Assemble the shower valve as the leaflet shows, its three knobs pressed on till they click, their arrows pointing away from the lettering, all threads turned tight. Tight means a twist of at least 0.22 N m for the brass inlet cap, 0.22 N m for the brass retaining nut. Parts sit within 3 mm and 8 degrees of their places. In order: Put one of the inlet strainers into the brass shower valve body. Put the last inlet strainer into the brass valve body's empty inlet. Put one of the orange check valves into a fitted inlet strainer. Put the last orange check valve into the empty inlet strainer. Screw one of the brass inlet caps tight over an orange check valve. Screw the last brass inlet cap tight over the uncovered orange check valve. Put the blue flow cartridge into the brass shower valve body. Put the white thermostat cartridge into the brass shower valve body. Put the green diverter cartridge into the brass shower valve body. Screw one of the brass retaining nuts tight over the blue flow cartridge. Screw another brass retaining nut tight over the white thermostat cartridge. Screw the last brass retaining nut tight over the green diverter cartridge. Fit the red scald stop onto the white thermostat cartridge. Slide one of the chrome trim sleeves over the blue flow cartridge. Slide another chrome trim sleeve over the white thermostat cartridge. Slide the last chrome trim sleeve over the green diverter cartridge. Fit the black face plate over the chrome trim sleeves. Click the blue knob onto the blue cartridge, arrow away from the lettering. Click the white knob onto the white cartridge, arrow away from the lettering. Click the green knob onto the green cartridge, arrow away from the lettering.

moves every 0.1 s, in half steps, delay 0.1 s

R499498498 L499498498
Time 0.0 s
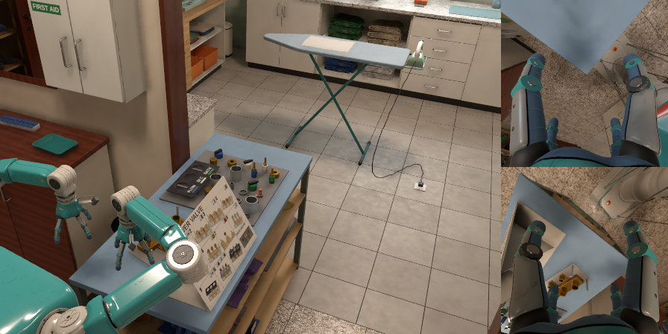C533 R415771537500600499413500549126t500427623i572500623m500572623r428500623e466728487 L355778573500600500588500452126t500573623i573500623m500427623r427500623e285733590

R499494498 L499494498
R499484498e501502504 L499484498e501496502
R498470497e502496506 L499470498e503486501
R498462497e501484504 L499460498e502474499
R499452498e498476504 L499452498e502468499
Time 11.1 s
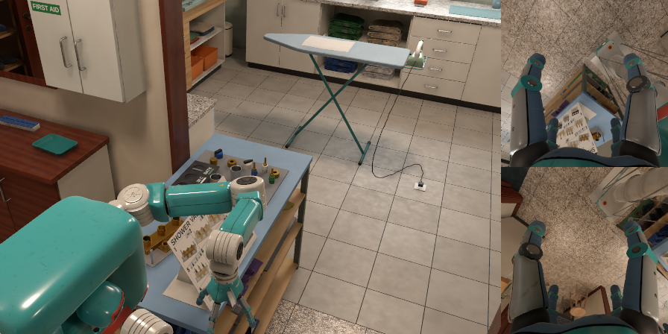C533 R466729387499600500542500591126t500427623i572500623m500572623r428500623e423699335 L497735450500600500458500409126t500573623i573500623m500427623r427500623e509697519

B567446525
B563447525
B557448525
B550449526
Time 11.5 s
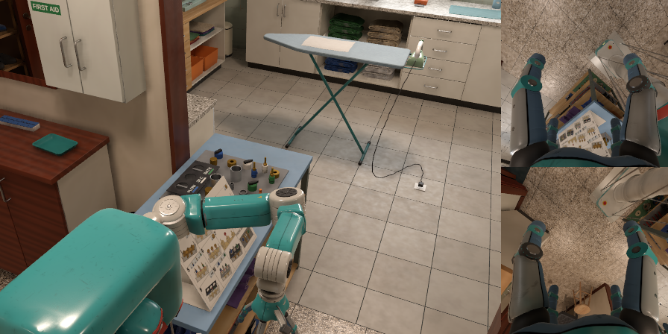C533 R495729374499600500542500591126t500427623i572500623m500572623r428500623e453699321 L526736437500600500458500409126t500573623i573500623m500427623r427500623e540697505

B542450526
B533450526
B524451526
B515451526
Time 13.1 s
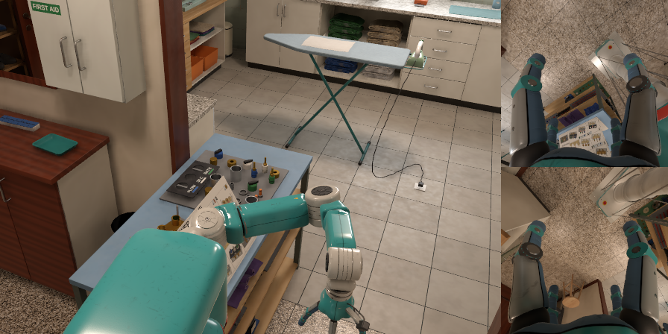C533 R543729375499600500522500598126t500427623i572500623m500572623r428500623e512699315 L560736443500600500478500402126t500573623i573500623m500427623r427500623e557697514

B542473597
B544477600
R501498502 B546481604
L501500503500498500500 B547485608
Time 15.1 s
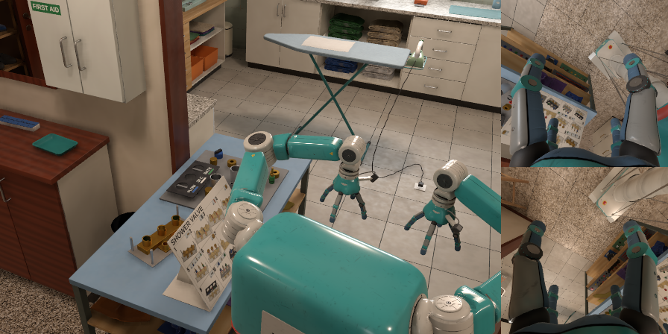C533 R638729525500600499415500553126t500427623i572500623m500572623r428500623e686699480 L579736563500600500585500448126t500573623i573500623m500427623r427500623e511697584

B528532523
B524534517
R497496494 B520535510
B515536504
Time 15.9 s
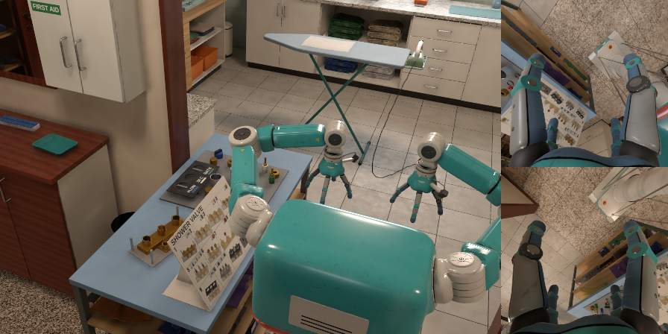C533 R636729554500600499407500537126t500427623i572500623m500572623r428500623e692699512 L572736582500600500593500463126t500573623i573500623m500427623r427500623e504697591

B502538495
B508537503
B515537491
B520537482
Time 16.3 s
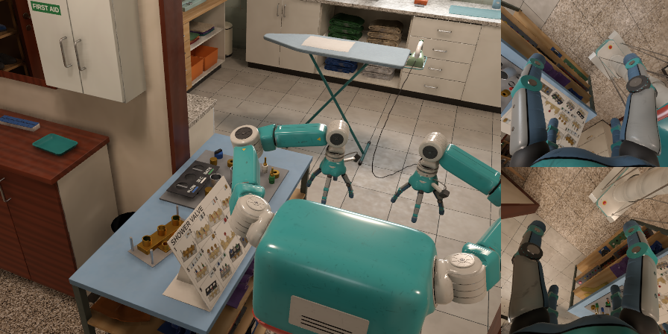C533 R636728557500600500407500536126t500427623i572500623m500572623r428500623e692699519 L572736584500600500593500464126t500573623i573500623m500427623r427500623e503697593

R508498496 B525537479
B530536478
B534536477
B539535477
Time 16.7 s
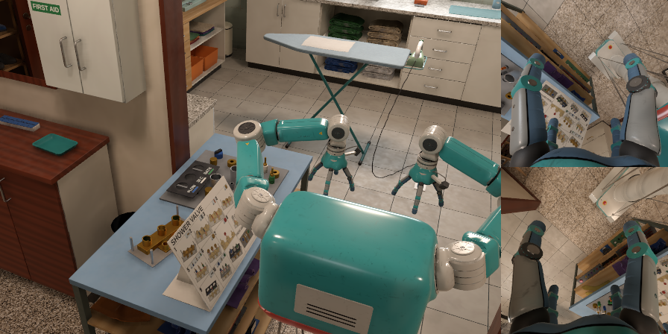C533 R641728568500600500407500536126t500427623i572500623m500572623r428500623e697699530 L576735595500600500593500464126t500573623i573500623m500427623r427500623e507697604

R502500502 B544534477
B548533477
B552532477
B556531477
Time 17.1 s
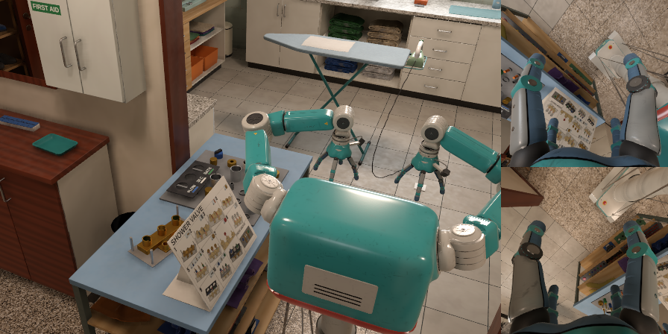C533 R648729586500600499407500536126t500427623i572500623m500572623r428500623e704699549 L583736613500600500593500464126t500573623i573500623m500427623r427500623e514697623

B559530477
B562529476
B565528476
B567527476
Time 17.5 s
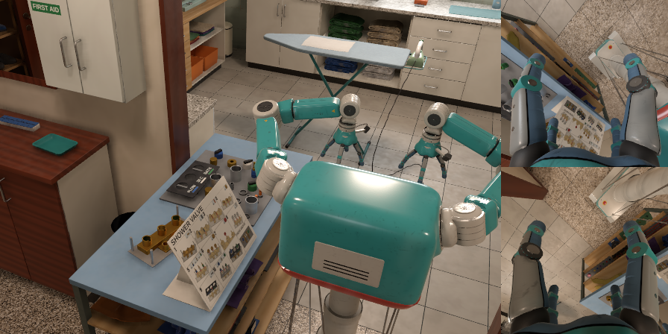C533 R656729607500600499407500536126t500427623i572500623m500572623r428500623e711699568 L591736634500600500593500464126t500573623i573500623m500427623r427500623e521697641

B569525476
B572524476
B573523476
B574521476
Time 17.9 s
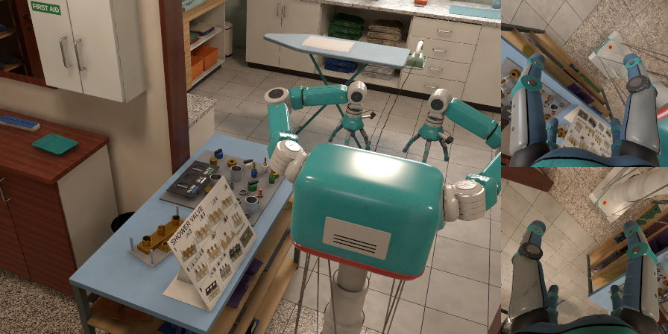C533 R667729635500600499407500536126t500427623i572500623m500572623r428500623e722699595 L602736662500600500593500464126t500573623i573500623m500427623r427500623e532697669

B575520475
B575518475
B575517475
L500496498 B575516475
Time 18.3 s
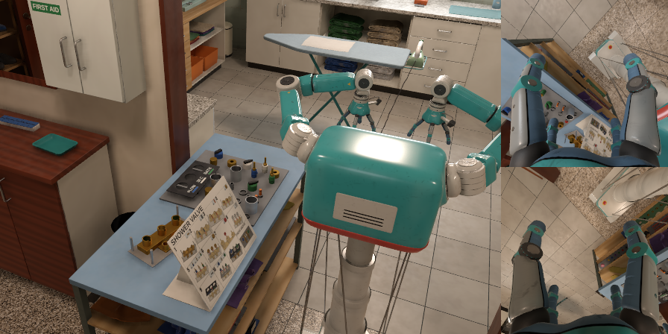C533 R680729669500600499407500536126t500427623i572500623m500572623r428500623e737699633 L615736696500600500593500464126t500573623i573500623m500427623r427500623e547697707

R500498498 B574514475
B574513475
B573512475
L500498498 B570510475
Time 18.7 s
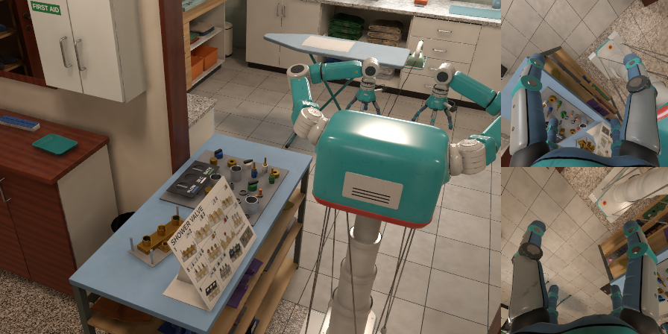C533 R692729699500600499407500536126t500427623i572500623m500572623r428500623e749699663 L627736726500600500593500464126t500573623i573500623m500427623r427500623e559697737

B568509474
B566508474
R500496496 B563506474
B560505474
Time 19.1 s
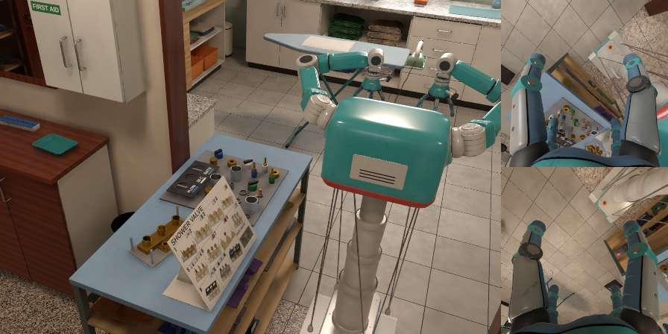C533 R701729723500600499407500536126t500427623i572500623m500572623r428500623e757699683 L637736750500600500593500464126t500573623i573500623m500427623r427500623e567697757

B557504475
B553503477
B549502478
B546502480
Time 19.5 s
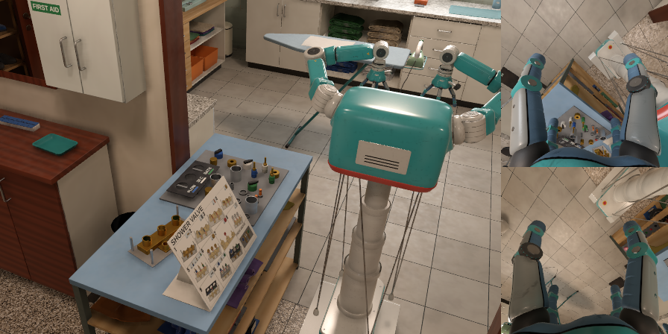C533 R713729748500600499407500537126t500427623i572500623m500572623r428500623e768699709 L648736776500600500593500463126t500573623i573500623m500427623r427500623e579697786

B542501483
B537501484
B532500485
L498496494 B528500485
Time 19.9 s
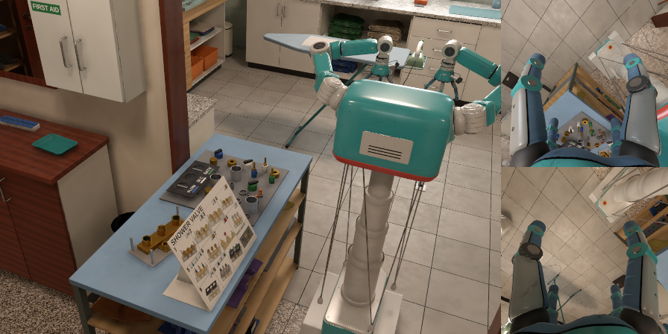C533 R719729762500600499407500538126t500427623i572500623m500572623r428500623e773699721 L655736791500600500593500462126t500573623i573500623m500427623r427500623e585697799

B523500487
B518499489
B512499491
B507499494
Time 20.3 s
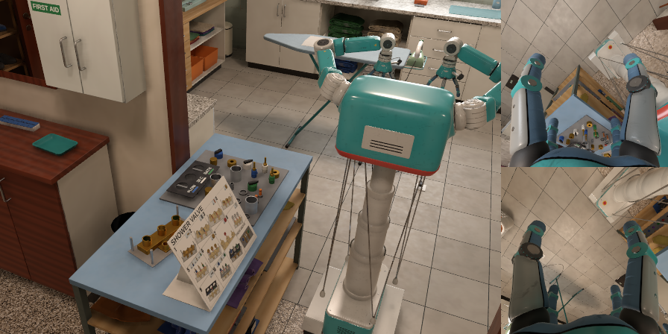C533 R724729771500600499408500539126t500427623i572500623m500572623r428500623e778699728 L660736800500600500592500461126t500573623i573500623m500427623r427500623e590697809

hold
B500498503
B500498509
B500498518
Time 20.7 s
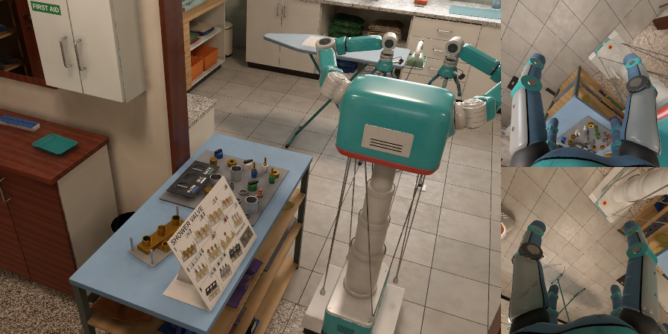C533 R725729771500600499408500540126t500427623i572500623m500572623r428500623e779699729 L662736801500600500592500460126t500573623i573500623m500427623r427500623e592697811

B500498525
R496498498 B499499531
B499500534
B500502539
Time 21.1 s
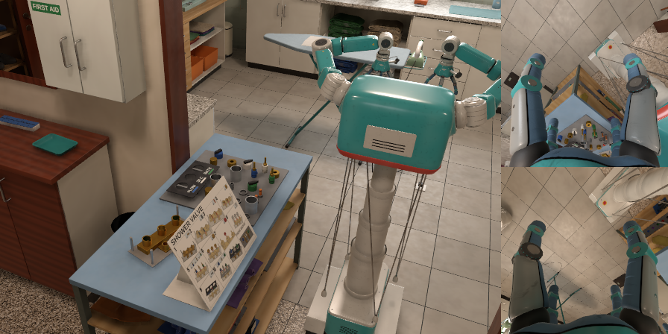C533 R720729776500600499406500534126t500427623i572500623m500572623r428500623e776699739 L655736801500600500594500467126t500573623i573500623m500427623r427500623e584697805

L498498500 B500503544
R500498502 B500504548
B500506552
B500508555
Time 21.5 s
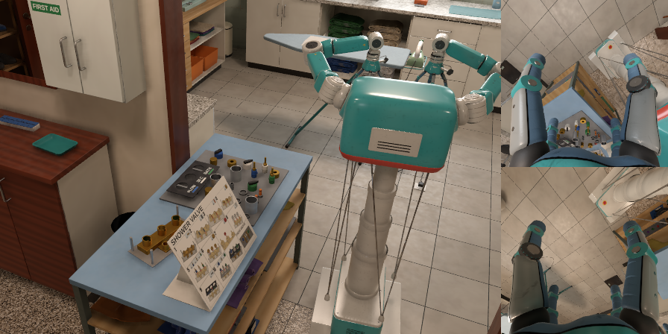C533 R710729784500600499402500520126t500427623i572500623m500572623r428500623e770699756 L642736800500600500598500480126t500573623i573500623m500427623r427500623e570697794

R498498500 B500510559
B500512564
L498498500 B501514568
B502516572
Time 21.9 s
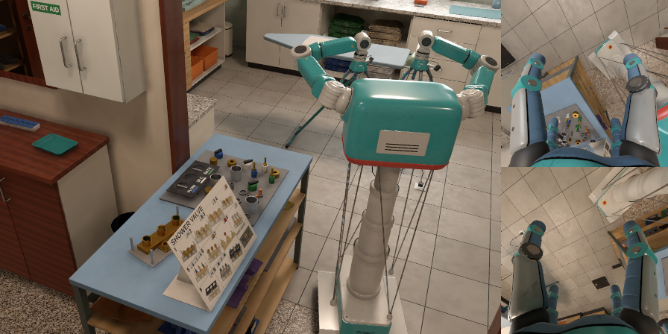C533 R698729791500600499400500505126t500427623i572500623m500572623r428500623e763699771 L628736797500600500600500495126t500573623i573500623m500427623r427500623e559697781

L498498499 B502518573
R500498500 B503521575
B504523578
B504526574
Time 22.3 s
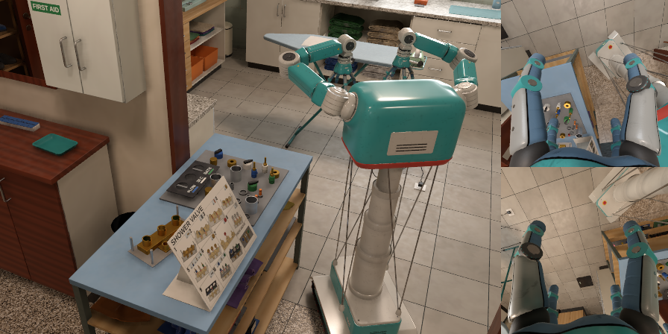C533 R677729799500600499402500482126t500427623i572500623m500572623r428500623e745699794 L608736788500600500598501519126t500573623i573500623m500427623r427500623e545697757

B504529570
B504532574
B504535571
B503538565
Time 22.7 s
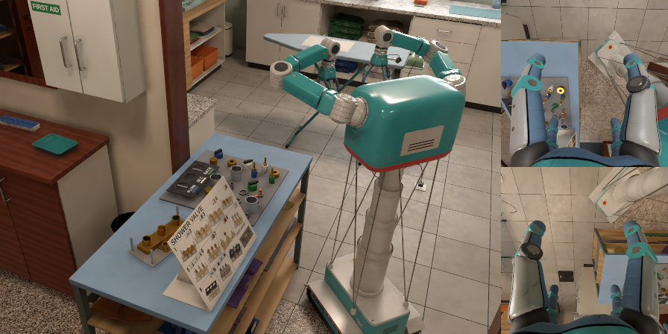C533 R648729803500600500412500453126t500427623i572500623m500572623r428500623e711699821 L586736772500600500588500547126t500573623i573500623m500427623r427500623e534697720

B503541565
B503544562
L499498498 B502547561
B502550561
